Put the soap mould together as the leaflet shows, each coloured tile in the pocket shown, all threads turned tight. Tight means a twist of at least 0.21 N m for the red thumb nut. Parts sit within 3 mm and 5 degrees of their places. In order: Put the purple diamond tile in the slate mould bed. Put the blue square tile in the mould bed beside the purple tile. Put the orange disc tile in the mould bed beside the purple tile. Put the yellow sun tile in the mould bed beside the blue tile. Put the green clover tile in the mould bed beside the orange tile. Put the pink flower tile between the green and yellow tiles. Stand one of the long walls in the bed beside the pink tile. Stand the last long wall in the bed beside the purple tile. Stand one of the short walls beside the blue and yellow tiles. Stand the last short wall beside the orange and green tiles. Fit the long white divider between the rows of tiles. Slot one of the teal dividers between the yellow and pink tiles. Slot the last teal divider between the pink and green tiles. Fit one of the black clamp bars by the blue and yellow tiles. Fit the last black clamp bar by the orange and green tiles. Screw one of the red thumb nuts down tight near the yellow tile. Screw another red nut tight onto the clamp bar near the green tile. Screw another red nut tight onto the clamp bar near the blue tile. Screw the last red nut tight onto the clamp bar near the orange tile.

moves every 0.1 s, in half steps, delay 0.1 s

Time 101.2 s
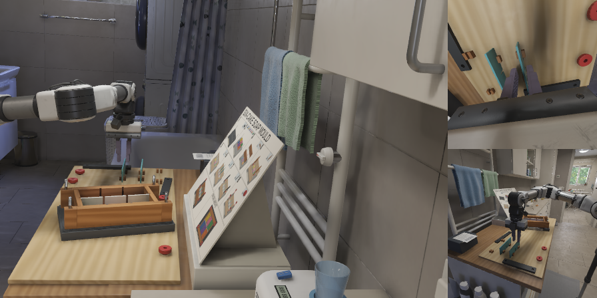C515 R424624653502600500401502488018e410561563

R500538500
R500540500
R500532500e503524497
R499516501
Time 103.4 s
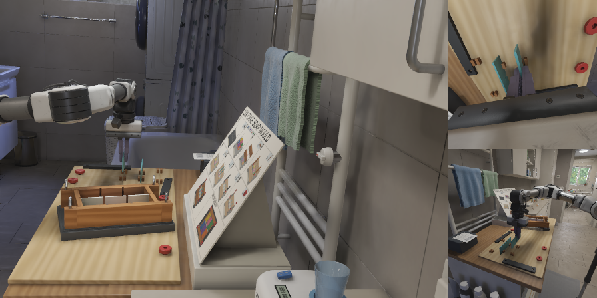C515 R425621645502600501401502485003e407561556

R524472398499492501500
R526474394499492501500
R526476391500492500500
R526478391500492500500
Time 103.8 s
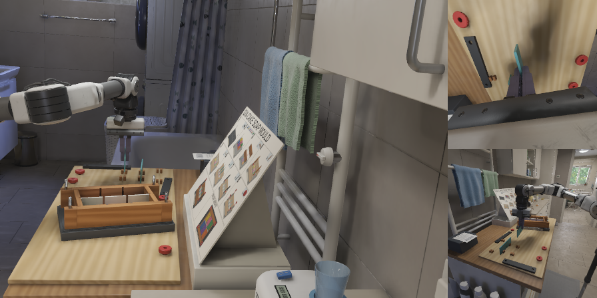C515 R430615625501600500402501480003e399559539

R524480389500492500500
R524480389499492501500
R526482391499492501500
R527482389497492500500
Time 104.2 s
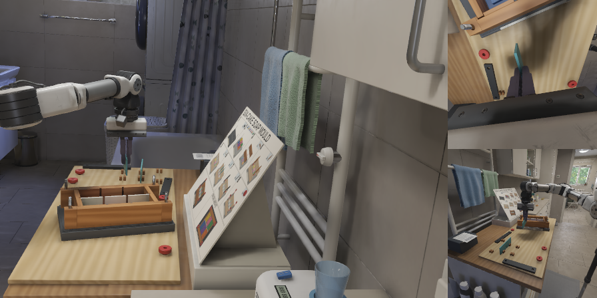C515 R435610602501600501403501474003e387559524

R527484389499492499500
R526486391500492500500
R524494398500492500500
R523500408500492500500
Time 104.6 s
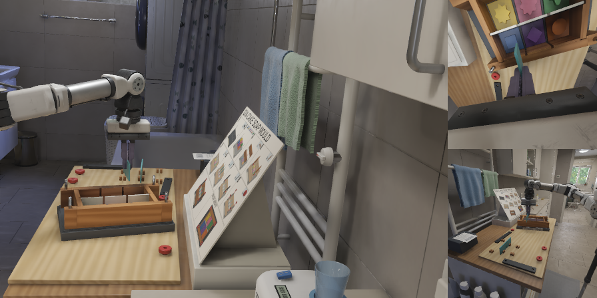C515 R441607579501600500405501468003e376560515

R519508423499494499500
R515514439497496500500
R509522459
R505526477500498500500
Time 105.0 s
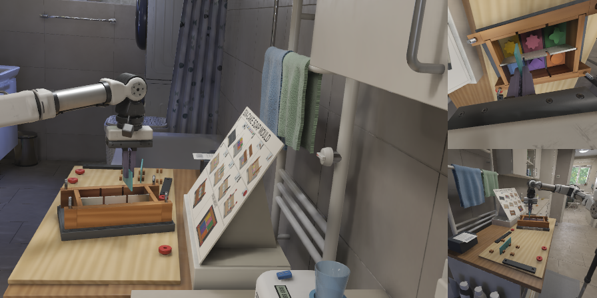C515 R445608562501600499407501464003e370563511

R501518490
hold
R500500500
hold
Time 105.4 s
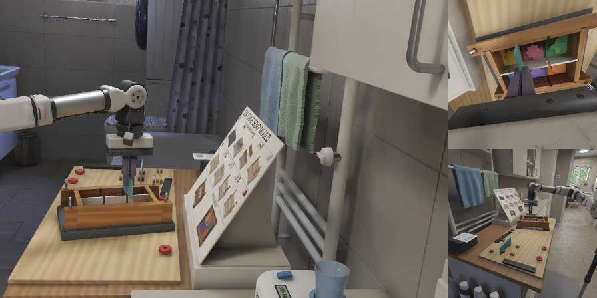C515 R445612559501600499407501463003e369565510

R501500501501500501500
R499502501510500504500
R499504501518500507500
R500504500517500505500
